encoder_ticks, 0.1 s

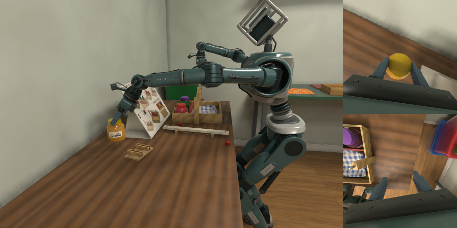R joints 121 72 -103 94 101 -105 2, 427 -423 1031, 1 1 -100, 35 -94 0, 68. L joints 99 41 -112 49 90 -49 26, 716 433 937, 59 14 -80, 22 -97 0, 57. Torso joints 326. Base. Camera 245 1287 1248, 23 -93 -30, -97 -23 -3
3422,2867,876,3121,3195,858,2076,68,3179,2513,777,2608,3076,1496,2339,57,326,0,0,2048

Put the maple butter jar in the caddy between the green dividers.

3422,2869,876,3122,3195,858,2076,68,3265,2575,780,2761,3037,1433,2387,47,326,0,0,2048
